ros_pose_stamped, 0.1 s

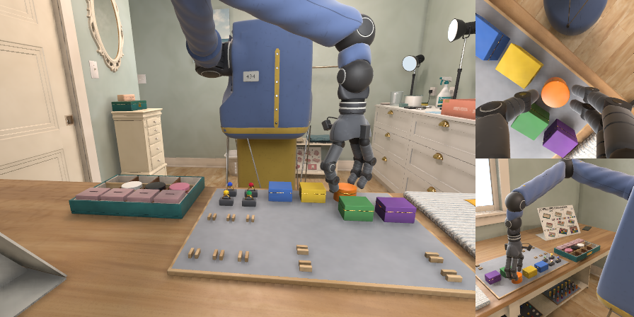R 575 240 822, 0 0 -100, -58 81 0, 59, tips 0 -41 176, 15 40 178, -15 40 178. Base. Camera 1246 64 1059, -95 -16 -26, -15 99 -2
pose: {position: {x: 0.5752, y: 0.2397, z: 0.8216}, orientation: {x: 0.307, y: -0.952, z: -0.001, w: 0.001}}
gripper: {position: 0.0588}
thumb: {thumb_x: 0.0000, thumb_y: -0.0414, thumb_z: 0.1764}
index: {index_x: 0.0152, index_y: 0.0399, index_z: 0.1780}
middle: {middle_x: -0.0152, middle_y: 0.0400, middle_z: 0.1783}
base: {forward: 0.0000, left: 0.0000, turn_left: 0.000}

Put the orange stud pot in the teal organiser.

pose: {position: {x: 0.5754, y: 0.2391, z: 0.8132}, orientation: {x: 0.307, y: -0.952, z: -0.002, w: -0.001}}
gripper: {position: 0.0507}
thumb: {thumb_x: 0.0000, thumb_y: -0.0369, thumb_z: 0.1764}
index: {index_x: 0.0152, index_y: 0.0354, index_z: 0.1780}
middle: {middle_x: -0.0152, middle_y: 0.0350, middle_z: 0.1783}
